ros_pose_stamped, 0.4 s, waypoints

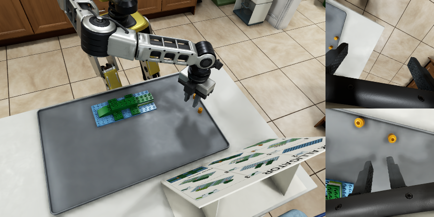R 501 -25 71, -1 0 -100, 98 21 -1, 27. L 348 247 330, 0 0 -100, 0 100 0, 110. Base. Camera 834 -446 711, -45 40 -80, 59 80 6
right_pose: {position: {x: 0.5010, y: -0.0248, z: 0.0711}, orientation: {x: -0.627, y: -0.779, z: 0.004, w: 0.001}}
right_gripper: {position: 0.0265}
left_pose: {position: {x: 0.3477, y: 0.2469, z: 0.3303}, orientation: {x: 0.001, y: -1.000, z: -0.001, w: 0.001}}
left_gripper: {position: 0.1100}
base: {forward: 0.0000, left: 0.0000, turn_left: 0.000}

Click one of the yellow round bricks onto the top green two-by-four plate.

right_pose: {position: {x: 0.5290, y: 0.0099, z: 0.0479}, orientation: {x: -0.595, y: -0.804, z: -0.001, w: 0.000}}
left_pose: {position: {x: 0.3478, y: 0.2469, z: 0.3304}, orientation: {x: 0.001, y: -1.000, z: -0.001, w: 0.001}}
base: {forward: -0.0001, left: 0.0000, turn_left: 0.000}
